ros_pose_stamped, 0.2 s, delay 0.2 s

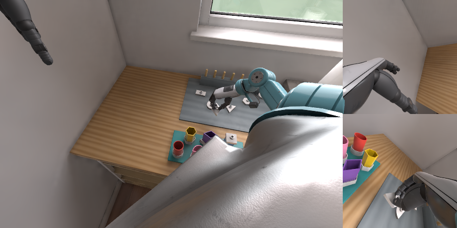R 279 -495 111, 1 -1 -100, 88 47 0, 6, tips 15 37 124, 21 59 125, 4 58 124. L 472 -27 499, 0 0 -100, -100 0 0, 96, tips 15 12 123, 21 -106 124, 4 -106 125. Base. Head -40 54. Camera 81 -47 659, 45 -38 -81, -64 -77 0
right_pose: {position: {x: 0.2791, y: -0.4954, z: 0.1109}, orientation: {x: 0.515, y: 0.857, z: -0.004, w: 0.006}}
right_gripper: {position: 0.0061}
right_thumb: {thumb_x: 0.0151, thumb_y: 0.0373, thumb_z: 0.1236}
right_index: {index_x: 0.0205, index_y: 0.0593, index_z: 0.1247}
right_middle: {middle_x: 0.0035, middle_y: 0.0575, middle_z: 0.1242}
left_pose: {position: {x: 0.4722, y: -0.0273, z: 0.4993}, orientation: {x: 0.707, y: -0.707, z: 0.000, w: 0.000}}
left_gripper: {position: 0.0960}
left_thumb: {thumb_x: 0.0152, thumb_y: 0.0120, thumb_z: 0.1231}
left_index: {index_x: 0.0212, index_y: -0.1057, index_z: 0.1242}
left_middle: {middle_x: 0.0041, middle_y: -0.1062, middle_z: 0.1253}
base: {forward: 0.0000, left: 0.0000, turn_left: 0.000}
head: {pan: -0.696, tilt: 0.941}

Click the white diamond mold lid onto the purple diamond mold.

right_pose: {position: {x: 0.2542, y: -0.4562, z: 0.1246}, orientation: {x: 0.294, y: 0.956, z: -0.002, w: 0.001}}
right_gripper: {position: 0.0000}
right_thumb: {thumb_x: 0.0171, thumb_y: 0.0522, thumb_z: 0.1184}
right_index: {index_x: 0.0200, index_y: 0.0483, index_z: 0.1207}
right_middle: {middle_x: 0.0040, middle_y: 0.0532, middle_z: 0.1224}
left_pose: {position: {x: 0.4724, y: -0.0273, z: 0.4993}, orientation: {x: 0.707, y: -0.707, z: 0.000, w: 0.000}}
base: {forward: -0.0001, left: 0.0001, turn_left: 0.000}
head: {pan: -0.694, tilt: 0.939}
